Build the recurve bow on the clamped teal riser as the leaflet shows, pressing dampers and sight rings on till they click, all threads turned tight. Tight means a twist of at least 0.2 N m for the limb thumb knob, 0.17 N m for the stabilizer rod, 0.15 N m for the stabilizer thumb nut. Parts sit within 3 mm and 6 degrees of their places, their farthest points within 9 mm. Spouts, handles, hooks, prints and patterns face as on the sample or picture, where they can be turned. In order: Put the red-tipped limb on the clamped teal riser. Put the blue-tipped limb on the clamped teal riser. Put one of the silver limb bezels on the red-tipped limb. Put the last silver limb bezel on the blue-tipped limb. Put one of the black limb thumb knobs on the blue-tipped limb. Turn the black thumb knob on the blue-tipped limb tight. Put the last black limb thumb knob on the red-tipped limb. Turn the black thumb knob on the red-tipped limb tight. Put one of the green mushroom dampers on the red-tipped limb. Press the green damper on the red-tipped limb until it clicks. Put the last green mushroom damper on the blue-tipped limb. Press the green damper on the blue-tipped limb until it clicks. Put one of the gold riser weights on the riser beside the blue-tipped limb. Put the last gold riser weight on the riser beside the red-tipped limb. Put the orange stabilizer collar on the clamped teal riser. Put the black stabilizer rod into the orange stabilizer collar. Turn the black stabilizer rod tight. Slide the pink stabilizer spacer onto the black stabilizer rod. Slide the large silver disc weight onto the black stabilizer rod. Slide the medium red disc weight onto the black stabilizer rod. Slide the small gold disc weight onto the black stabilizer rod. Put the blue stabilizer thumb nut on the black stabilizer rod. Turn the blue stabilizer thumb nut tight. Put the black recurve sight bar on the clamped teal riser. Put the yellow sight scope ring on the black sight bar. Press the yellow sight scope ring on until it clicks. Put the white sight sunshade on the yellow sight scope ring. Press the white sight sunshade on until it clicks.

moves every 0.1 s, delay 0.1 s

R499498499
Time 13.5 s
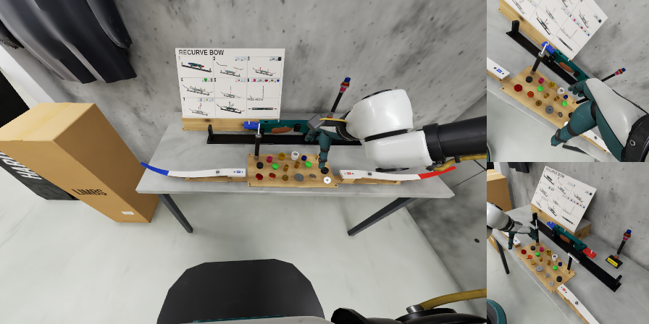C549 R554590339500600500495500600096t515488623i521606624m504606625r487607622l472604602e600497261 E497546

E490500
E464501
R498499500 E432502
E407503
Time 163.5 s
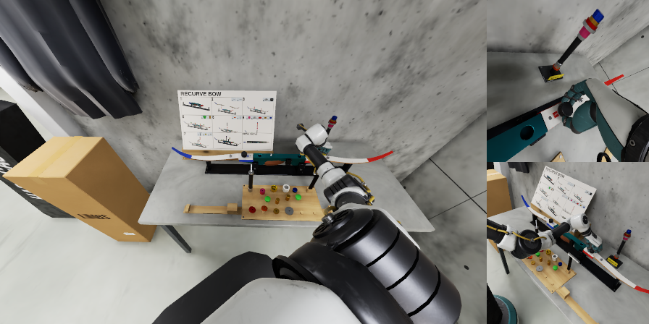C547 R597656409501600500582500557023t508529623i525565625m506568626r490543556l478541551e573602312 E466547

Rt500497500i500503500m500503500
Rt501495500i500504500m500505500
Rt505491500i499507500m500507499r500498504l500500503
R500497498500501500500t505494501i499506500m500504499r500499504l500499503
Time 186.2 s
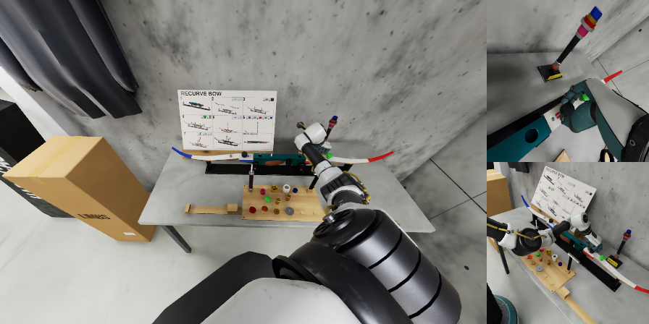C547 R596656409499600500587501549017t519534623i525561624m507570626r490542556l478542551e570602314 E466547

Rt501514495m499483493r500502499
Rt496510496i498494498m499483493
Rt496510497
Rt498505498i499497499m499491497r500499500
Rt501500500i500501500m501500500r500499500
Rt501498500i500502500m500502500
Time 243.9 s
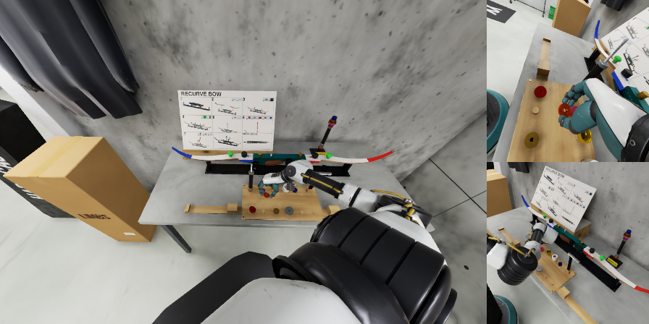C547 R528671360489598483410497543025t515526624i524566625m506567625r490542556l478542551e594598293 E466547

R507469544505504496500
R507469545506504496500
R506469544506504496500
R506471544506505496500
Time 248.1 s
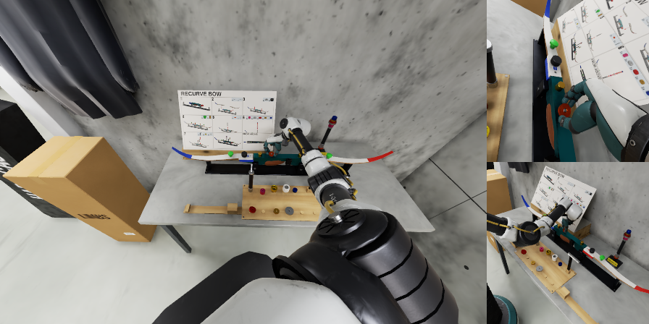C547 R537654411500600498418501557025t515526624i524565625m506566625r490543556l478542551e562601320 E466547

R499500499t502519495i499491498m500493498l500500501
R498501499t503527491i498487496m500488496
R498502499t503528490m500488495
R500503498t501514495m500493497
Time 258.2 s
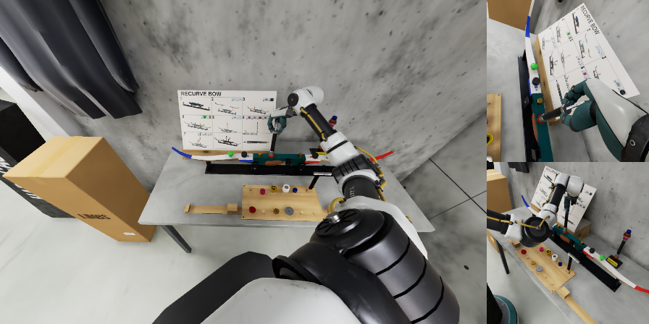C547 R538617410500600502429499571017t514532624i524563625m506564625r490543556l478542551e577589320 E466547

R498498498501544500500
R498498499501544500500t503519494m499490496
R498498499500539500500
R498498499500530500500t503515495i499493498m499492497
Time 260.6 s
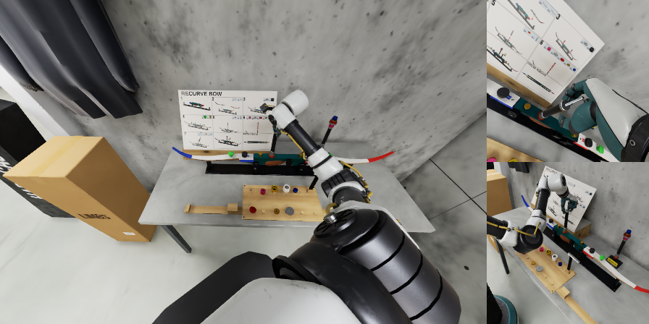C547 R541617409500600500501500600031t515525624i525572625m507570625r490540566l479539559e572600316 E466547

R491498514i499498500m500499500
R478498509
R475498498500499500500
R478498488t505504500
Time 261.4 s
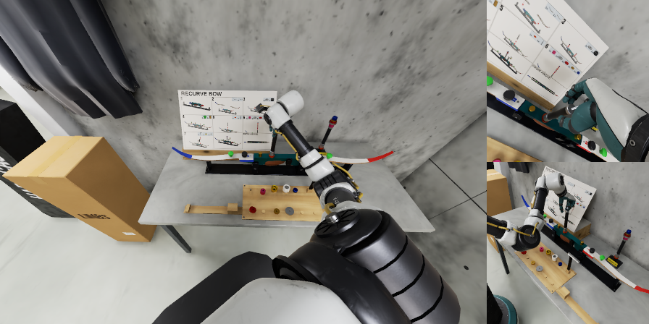C547 R537617408499600500499500600032t516525624i524569625m507575626r490541566l479539559e570601316 E466547

R519499508
R509499515500500499500m499496499
R491498514m500499500
R478498508500499500500
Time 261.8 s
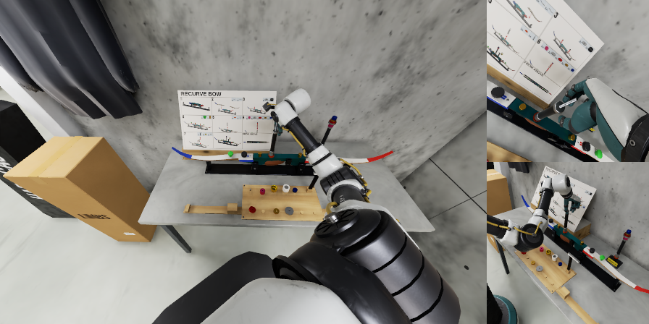C547 R541617413500600500498500600028t515525624i524569625m506568625r490541566l479539559e570599318 E466547

R475498497m500501500
R479499488
R494499483t504506499
R509499483500499500500t501502500
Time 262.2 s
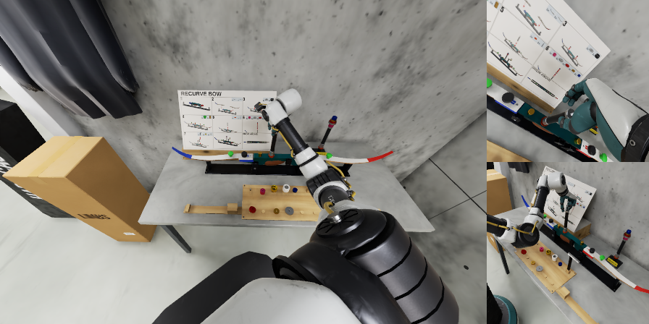C547 R534617410500600500497500600029t515525624i523569625m506569625r490541566l479539559e564603318 E466547

R519498490t500500501r500499500
R525498499t500499500
R519498509500500499500m499493499
R508498515500500499500
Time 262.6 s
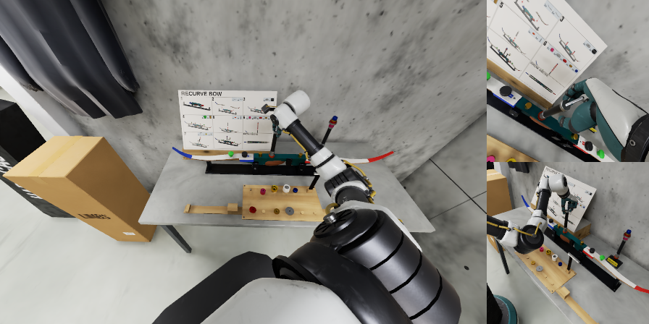C547 R541617409500600500496500600031t515525625i524572626m506570625r490540566l479539559e574598316 E466547

R490499513500499500500m500499500
R478499507m500501500
R476498497
R479498488501499500500t504504500
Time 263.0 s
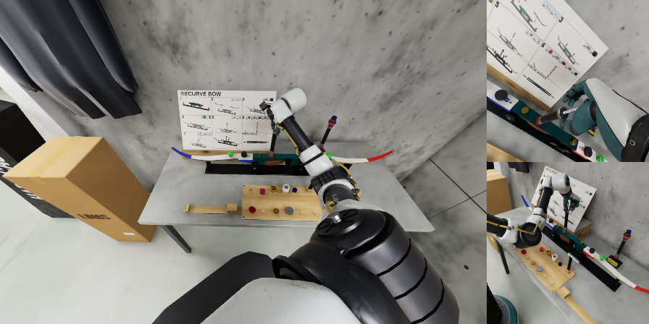C547 R537617413500600500495500600034t511519624i524569625m506569625r490540566l479539559e565601319 E466547

R494498483t503506500
R510499483500499500500t501502500
R520498490
R525498500t500499500
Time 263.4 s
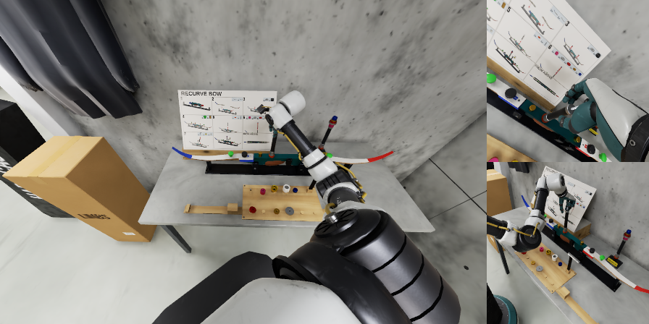C547 R536617408500600501493499600031t515525624i523569625m507574626r490540566l479539559e569601316 E466547

R518499509m500493499
R507499515
R490499514500499500500m500499500
R478498507m500501500
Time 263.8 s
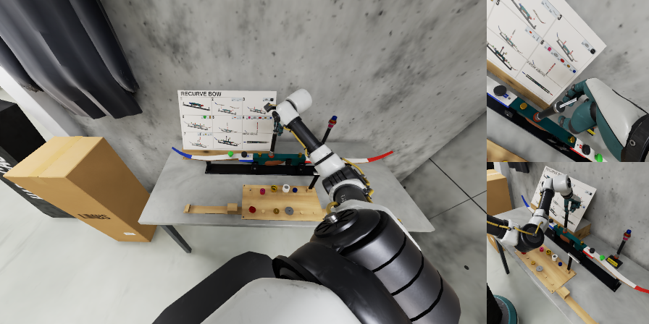C547 R541617413499600500493500600029t515525624i524569625m506568625r490540566l479539559e572598317 E466547

R475498496
R480498487501499500500t505505500
R495499483t504506500
R510499483t501502500
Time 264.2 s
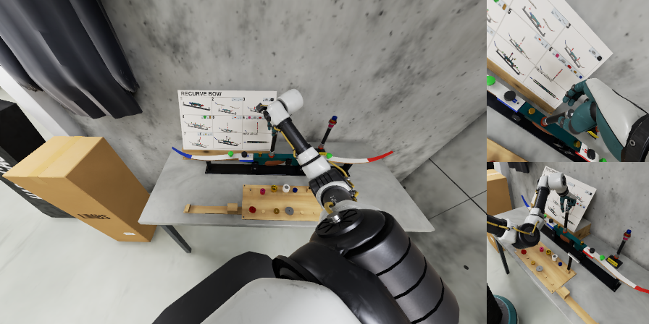C547 R534617410500600501491499600029t515525625i523569625m506569625r490540566l479539559e566602317 E466547

R520498491
R524498500499499500500t499499500
R518498502m499493498
R510498500
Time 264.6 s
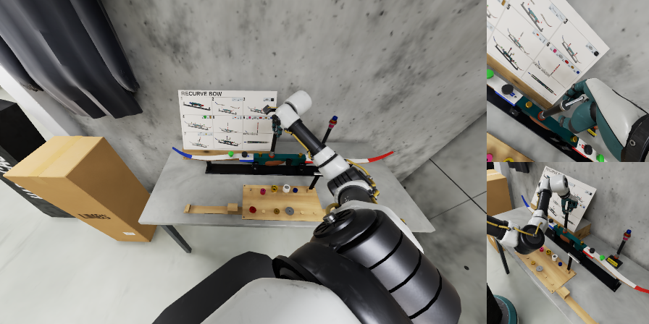C547 R541617409500600500490500600032t515525625i525573626m507570626r490540566l479539559e576597315 E466547

Ri499495499m500499500
Ri499494499
Ri499494499m500501500
R499498502i499493499
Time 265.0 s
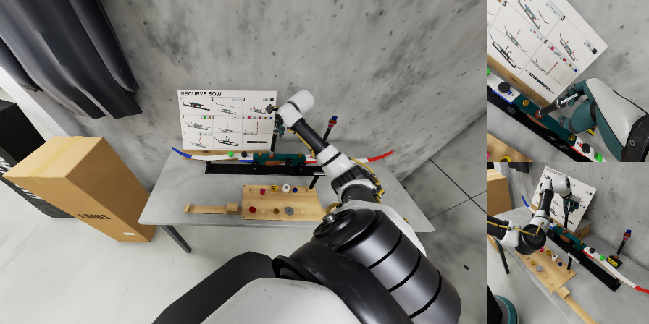C547 R542617409500600500490500600031t515525625i524572626m506568625r490540566l479539559e577595315 E466547

R498499510
R493499514i500494499
R482499510i500499500
R477498501501499499500i501503501
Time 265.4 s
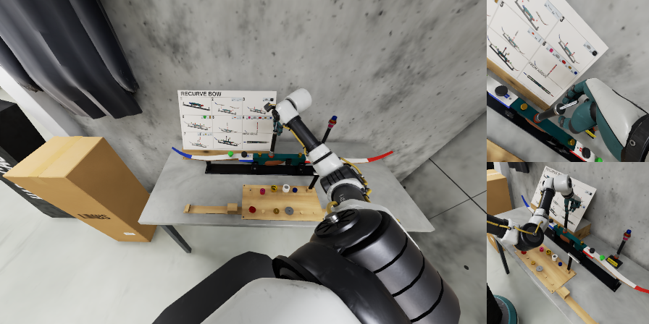C547 R540618413499600500490500600028t514524625i523565625m506569625r490540566l479539559e571598318 E466547

R477498490
R486498484501499500500t506506499
R503499482
R516498487t501501500
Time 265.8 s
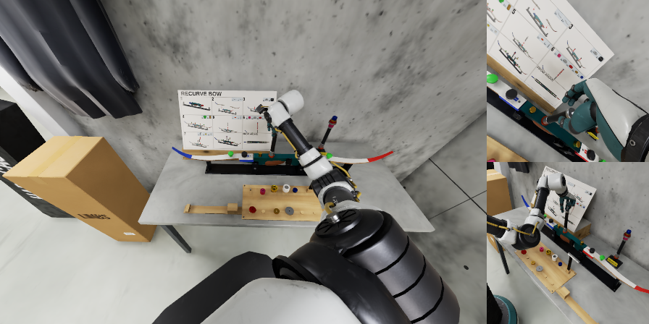C547 R534618410500600501489499599029t515525624i524568626m506569625r490540566l479539559e565602318 E466547

R523498497500499500500t499500500m500499500
R522499506
R513499514i499498499m500493499
R498498515499500500500i498496499m500498500
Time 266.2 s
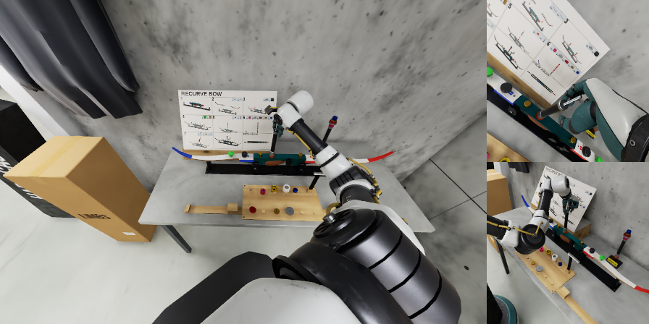C547 R541618410500600501488499599030t515525624i525571626m506569625r490540566l479539559e576596315 E466547

R482498510500499500500
R475498500m500501500
R477499490
R487498484t506505500
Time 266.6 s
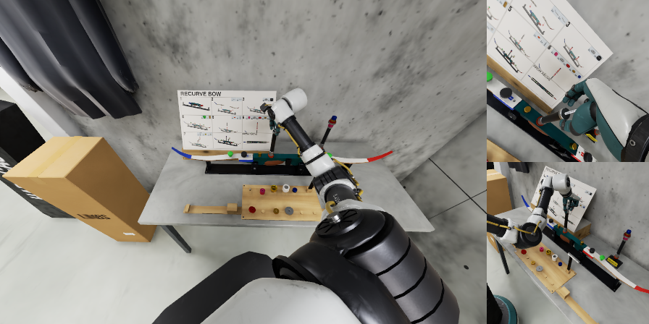C547 R534618412500600500487500599031t513522624i523568625m506568625r490540566l479539559e565601319 E466547

R503499483500499500500t503503500
R516498487t501501500
R523498497
R522499507
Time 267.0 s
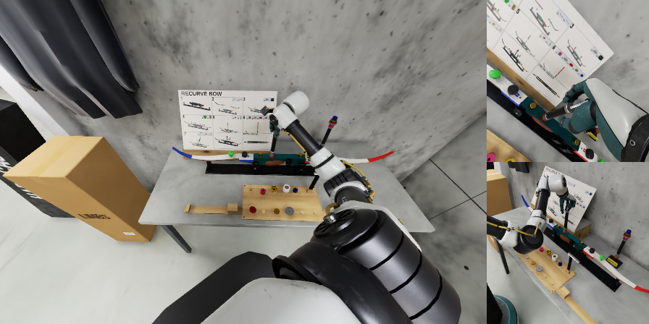C547 R539617408500600501486499599032t516525624i524571626m507574626r490540566l479539559e576597315 E466547

R512499514m499494498
R497499515500499500500m500498499
R482498509i500499500m500500501
R476498500m500501501
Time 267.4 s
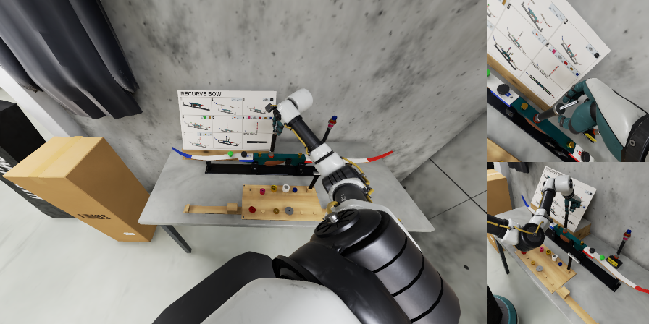C547 R540618413499600500485500599029t515524624i523568625m506568625r490540566l479539559e571597318 E466547

R477498489500499500500t503502500
R487498484t505506500
R504499483
R516499488t500501500
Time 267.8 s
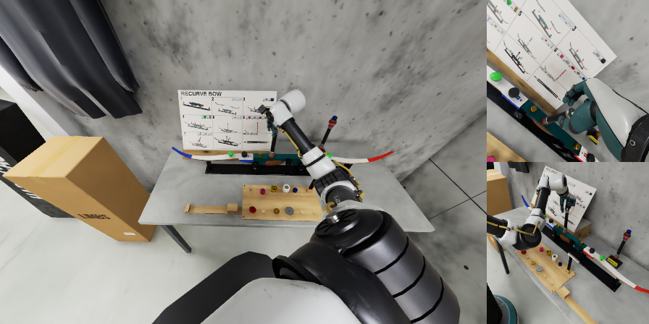C547 R535618409500600500484500599029t515525625i523568626m506569626r490540566l479539559e571600316 E466547

R523498497500499500500
R521498507m499495499
R512499514m499494498
R497499515m500498499
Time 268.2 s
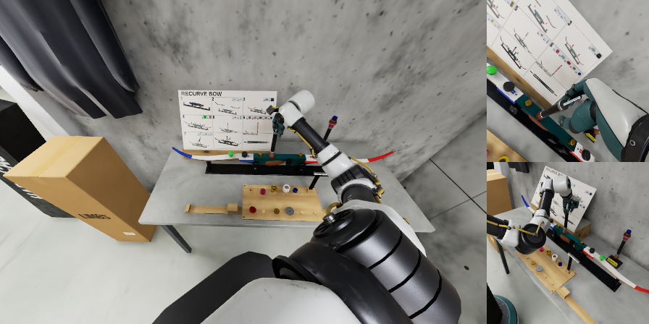C547 R541618410500600500483500599030t515525624i524571626m506569626r490540566l479539559e577595315 E466547

R482499509500499500500
R475498499
R477498489501499500500m500501501
R487498483t506506500
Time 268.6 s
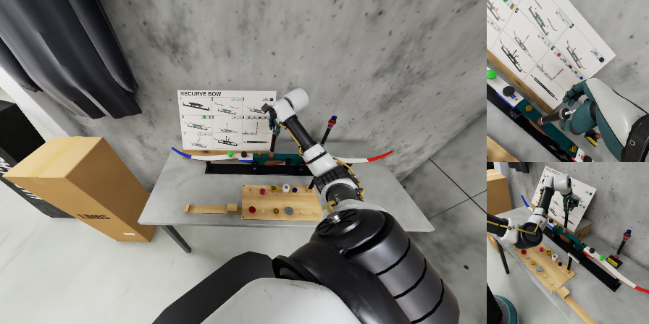C547 R535618412499600500482500598033t511520625i523568626m506568625r490540566l479539559e567599319 E466547

R505499483
R517498488500499500500t501501500
R523498498t499499500m500499499
R521499508
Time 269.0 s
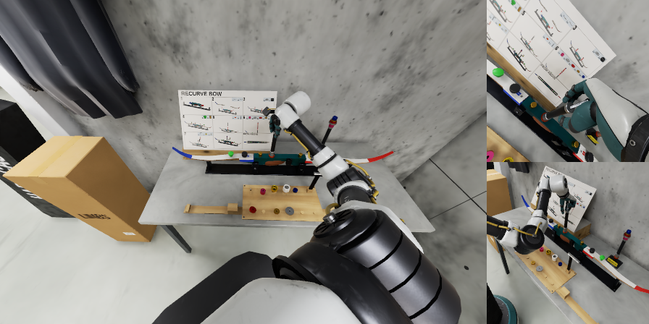C547 R539618408499600501481499598032t516525625i524571626m507574627r490540566l479539559e578596315 E466547

R512499515m500493498
R497499515500499500500i499496499m500498500
R481498509
R475498499m500501500
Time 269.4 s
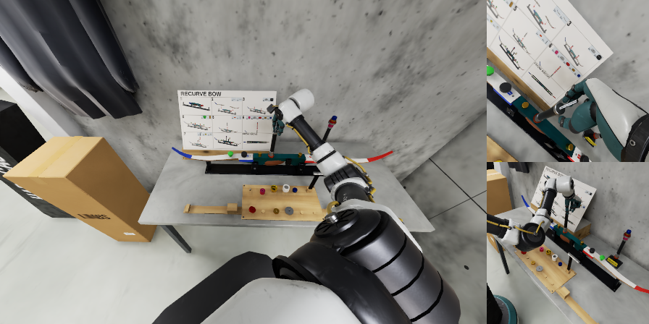C547 R539618414500600500480500598031t512523625i523568625m506568625r490540566l479539559e569598319 E466547

R477498488i500501500
R488498483500499500500t506506499
R505499482t503504499
R517498489t501501500
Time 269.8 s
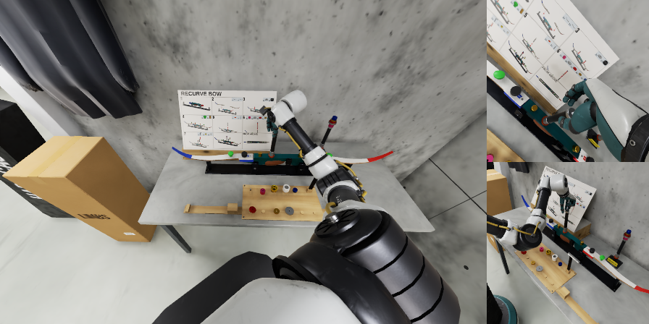C547 R534618409500600500479500598029t515525624i523569625m506569625r490540566l479539559e569600317 E466547

R523498499
R521499508500500500500
R511499515m499494499
R496498515500499500500i499496500m500499500
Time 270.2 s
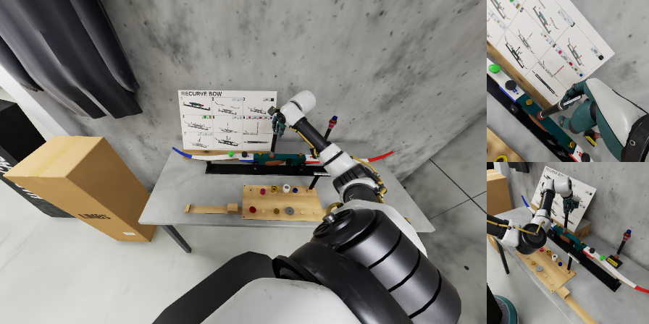C547 R542618411500600500478500598030t515525625i524570625m506569625r490540566l479539559e576595316 E466547

R480498508
R475498498500499499500
R478498488
R489498483t505506499
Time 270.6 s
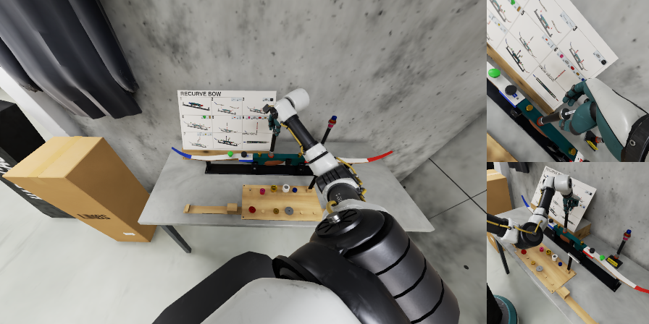C547 R535618413500600500477500597034t512520625i523568626m507569625r490540566l479539559e568599319 E466547

R505499483
R517499489500499500500t500501500
R523498499
R522499505m499495499
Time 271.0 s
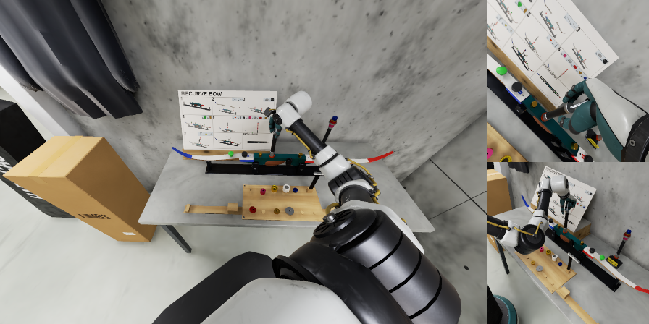C547 R538618408500600500476500597032t515525624i523569626m507574626r490540566l479539559e576597315 E466547

R513499503500500500500i500498499m499494498
Ri499495499m500498500
Ri500495499m500500501
R500497498i499494499m500501501
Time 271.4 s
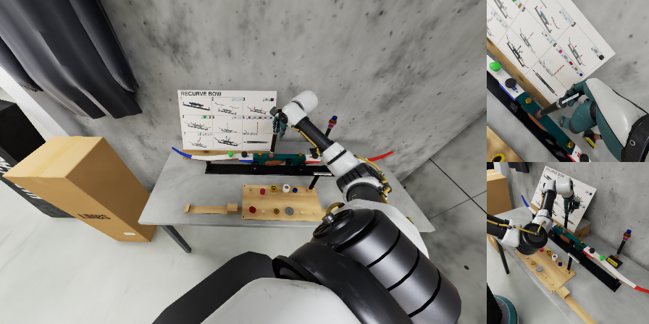C547 R542618409500600500476500597031t515525624i524572626m506568626r490540566l479539559e580593315 E466547

R500498500m500501500
R498498506i499493498
R495498513i499493498
R486498511500499500500
R477498503i500502501
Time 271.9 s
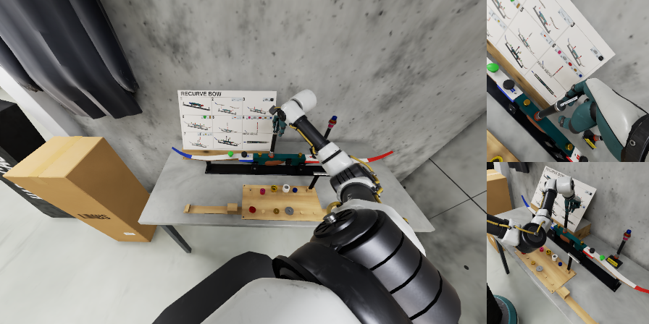C547 R540618413500600500476500597028t515525624i523565624m506569626r490540566l479539559e571597319 E466547

R477499492
R482499483500499500500t506505500i501503501
R497498482
R512498486500499500500
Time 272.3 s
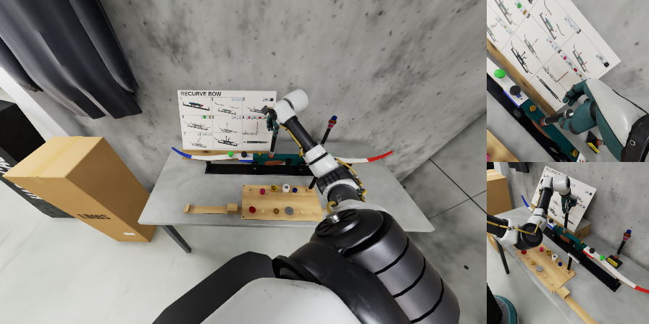C547 R534618410500600500474500597029t515524625i524568625m506569626r490540566l479539559e571599317 E466547

R521498495t500500499
R524498505t499499500m499497499
R516499513500500500500t499499500m499493498
R504499517
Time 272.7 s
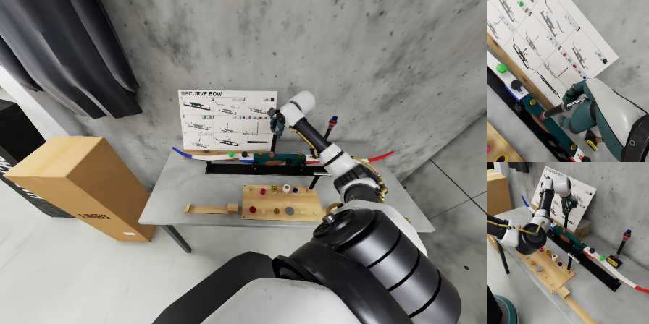C547 R541618410500600500473500596032t515525624i525572626m506570626r490540566l479539559e578593316 E466547

R487499511500499500500m500499500
R476498502m500501500
R476498491
R482498483t505504500
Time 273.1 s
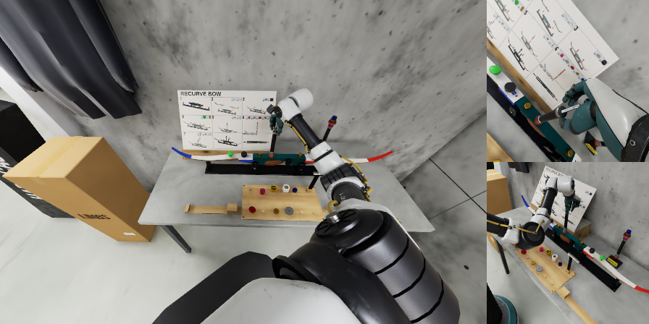C547 R537618413500600500472500596033t510521625i524569625m506568625r490540566l479539559e569598319 E466547

R498498482501499500500t505507499
R513498486500499500500t502502500
R521498495t500501500
R523499506t499499500
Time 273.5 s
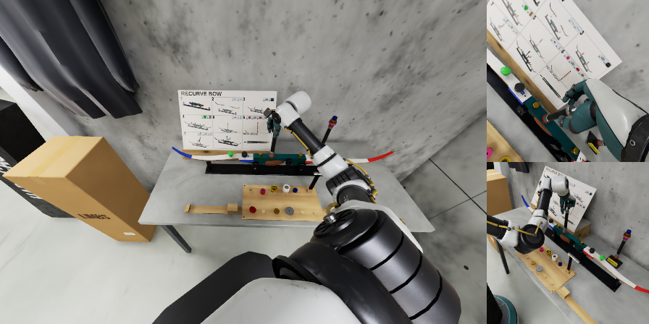C547 R536618408500600501471499596030t516525624i524569625m506572626r490540566l479539559e577596315 E466547

R515499514500500500500m500493499
R503499517500499500500
R487499511i499498500m500499500
R476498502
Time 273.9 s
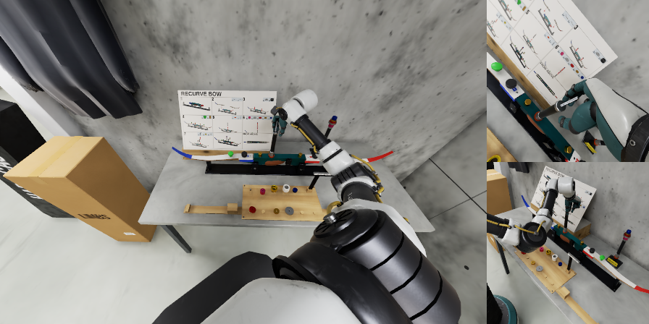C547 R541619413499600500470500596029t515525624i524569625m507568625r490540566l479539559e575594317 E466547

R477498490t501501500m500501500
R482498482500499500500t507504500
R498498481t507507500
R513498486t502502500
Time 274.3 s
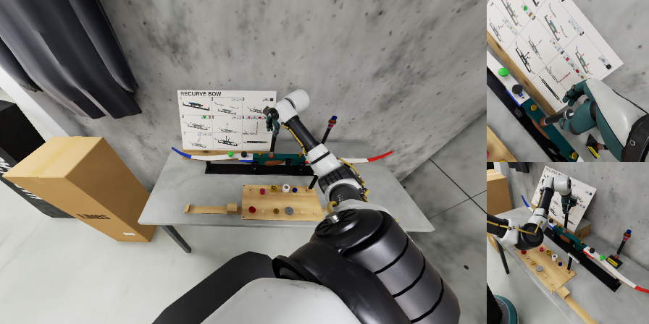C547 R534618410500600500469500595030t515524624i524569626m506569625r490540566l479539559e573598317 E466547

R521498496t499500500
R523499507500500500500
R515499514500499500500m499493499
R503499517m499496499
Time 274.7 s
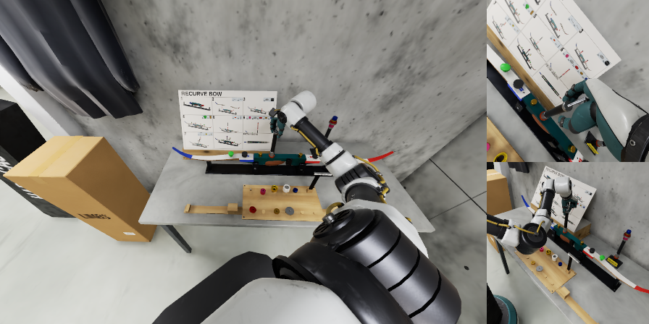C547 R541619410500600500469500595031t515525624i524572626m507570625r490540566l479539559e579593316 E466547

R487498511m500499500
R476498501
R477498490501499499500m500501500
R482498482t507504500
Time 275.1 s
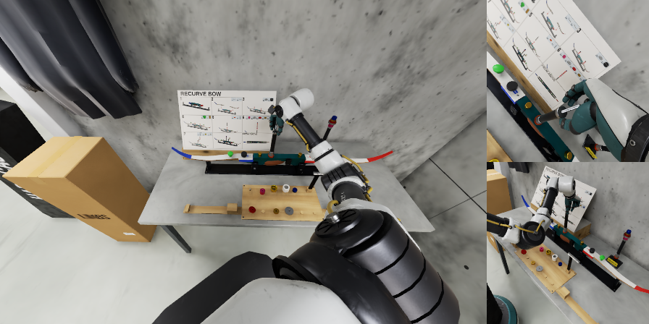C547 R537619413500600500468500595032t509521624i524569626m506568625r490540566l479539559e570597319 E466547

R498498481t507507500
R514498486t502502500
R521498496500499501500
R523498507t499499500
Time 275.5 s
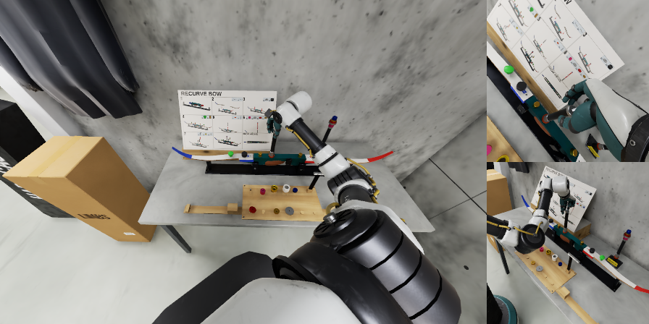C547 R536619408500600501467499594030t516526625i524569626m507572626r490540566l479539559e577595315 E466547

R515499515m499493499
R503498517500500499500m500496499
R486498510m500499500
R476498501500499499500
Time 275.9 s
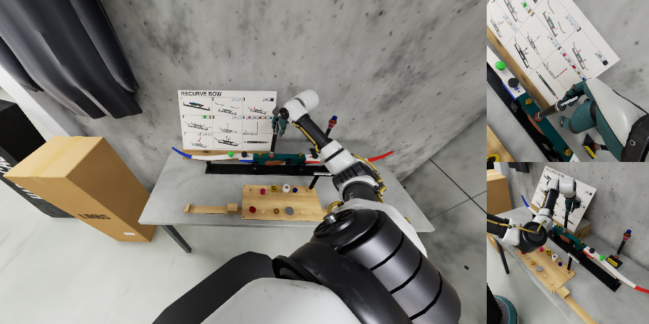C547 R541619413499600500466500594029t515525624i524569626m506568625r490540566l479539559e576594317 E466547

R477498490m500501500
R483498482t506504500
R498498481500499500500t507507500
R514499486t502502500
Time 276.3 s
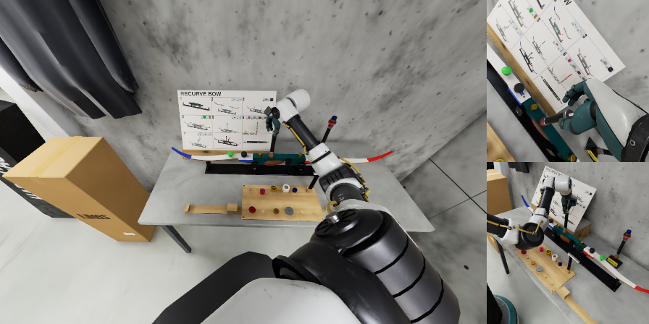C547 R533618410500600500465500594031t514523625i524569626m506569625r490540566l479539559e571598318 E466547

R521499497
R522499507t499499500
R509499508m499493499
R494498505m500496499
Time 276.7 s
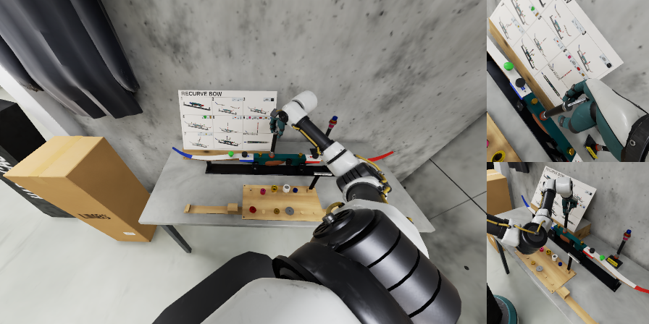C547 R541619410500600500464500593032t516525625i525572626m506570625r490540566l479539559e580592316 E466547

R488498501i499496499m500499500
R492497499
Ri500500499m500501500
Ri500501500
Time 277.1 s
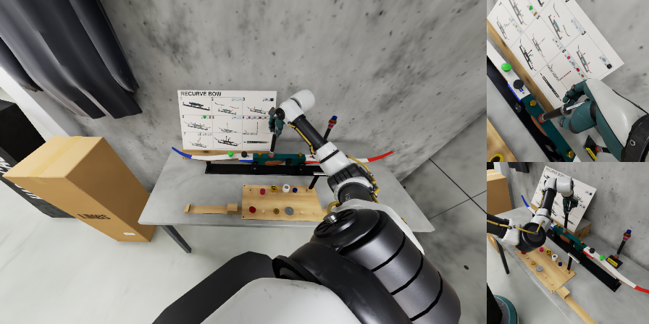C547 R537618410500600500464500593029t515525625i523568625m506568625r490540566l479539559e575595317 E466547

hold
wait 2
R500499499
hold
hold
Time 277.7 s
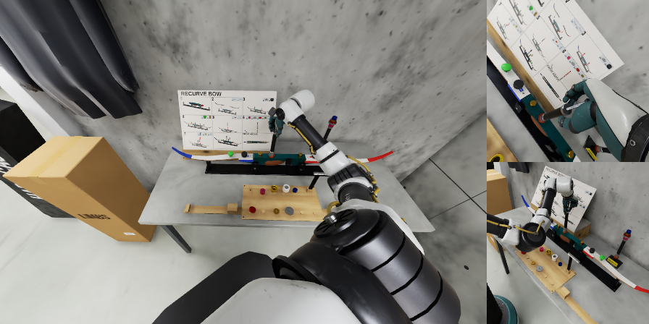C547 R538619410500600500464500593030t515525625i523569625m506569625r490540566l479539559e575595317 E466547

hold
Rt500506500i500496500m500495500
hold
Rt500506500i500495500m500495500
Rt500501500i500495500m500495500
Ri500495500m500501500
